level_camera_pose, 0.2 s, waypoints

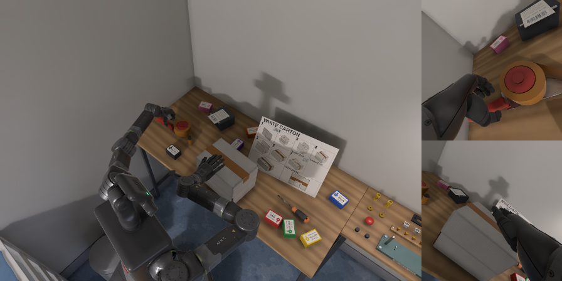R -54 1258 790, 24 92 31, 56 -40 73, 30, tips 55 104 75, 27 144 97, 4 153 102, -18 144 98, -40 124 84. L -306 1413 1280, 0 100 0, -49 0 -87, 44, tips 15 -17 124, 22 -76 125, 4 -76 126, -12 -77 121, -27 -79 109. Base. Camera 2273, -3 78 62, 100 3 0
R486815447524592531556460573030t500500500i500500500m500500500r500500500l500500500 L423853570500600500451500413044t500500500i500500500m500500500r500500500l500500500 B500500500

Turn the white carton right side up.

Ri500499501r500499501 L424844570500600500451500413044
